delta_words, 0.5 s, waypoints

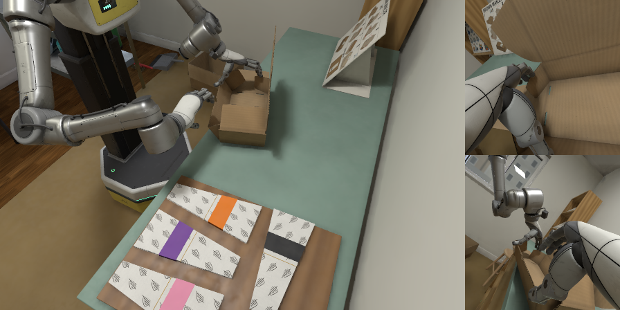R -105 605 696, 30 77 57, 36 -64 68, 74, tips 11 6 134, 25 96 136, 6 97 136, -11 97 131. L 27 667 934, 9 98 -16, -94 3 -34, 104, tips 6 39 114, 26 -142 112, 7 -142 112, -11 -143 108. Base. Camera 1525, 0 76 65, 100 0 0

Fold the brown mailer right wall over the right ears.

R right 9 up 2 near 66 ccw 1 close 1t500500500i500501500m500500500r500500500 L left 1 down 7 near 1 tipleft 2t500500500i495510506m500502501r500500500 B500500500
